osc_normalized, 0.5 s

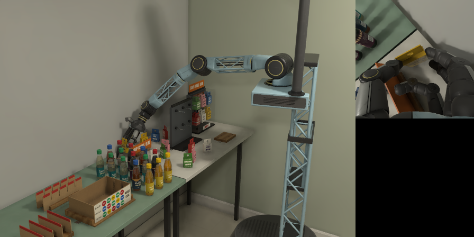R 986 130 863, 32 56 -76, 60 -74 -30, 59, tips 0 -37 176, 30 31 179, 0 45 178, -30 -26 127. Base. Camera -190 2467 1901, 32 -90 -31, -94 -33 0

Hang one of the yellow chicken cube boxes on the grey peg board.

[-0.066, -0.051, 0.636, -0.057, -0.009, -0.088, 0.42, 0.000, 0.000, 0.000, 0.000, 0.000, 0.000, 0.000, 0.000, 0.000, 0.000, 0.000, 0.000, 0.000, 0.000, 0.000]
